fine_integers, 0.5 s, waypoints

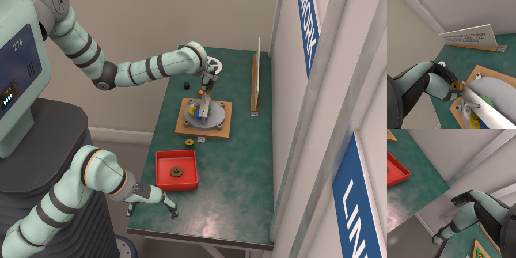R 408 -115 163, 0 0 -100, 96 26 0, 81, tips 13 -10 103, 18 89 104, 3 90 105. L 421 443 95, 0 0 -100, -19 -98 0, 20, tips 13 -22 105, 21 -54 105, 6 -54 106. Base. Camera 614 -592 928, -16 70 -70, 97 23 1
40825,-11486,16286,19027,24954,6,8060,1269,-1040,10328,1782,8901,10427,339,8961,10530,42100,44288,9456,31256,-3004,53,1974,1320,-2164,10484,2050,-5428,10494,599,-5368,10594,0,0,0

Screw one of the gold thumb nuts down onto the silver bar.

40754,-11386,16330,19025,24950,13,8060,1258,-1031,10331,1784,8896,10429,337,8954,10534,41921,44346,9421,28313,-13733,-31,460,1336,-3563,10086,1886,-5012,10433,499,-4759,10293,11,-14,-2
